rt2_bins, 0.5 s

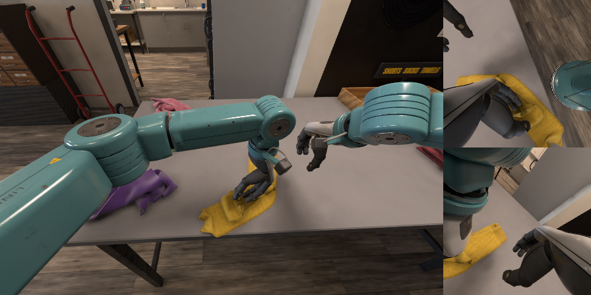R 499 -220 952, 0 0 -100, 100 1 0, 42, tips 15 18 124, 21 76 125, 4 75 126. L 431 -55 881, -30 60 -74, -34 66 67, 35, tips 15 -22 124, 21 -72 126, 4 -72 125. Base. Head 0 43. Camera 188 0 1278, 73 0 -68, 0 -100 0

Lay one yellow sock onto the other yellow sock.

0 128 128 128 128 128 128 143 128 128 128 128 128 128 128 128 128 120 145 143 76 102 132 161 128 128 128 128 128 128 128 128 128 128 128 128 128 128
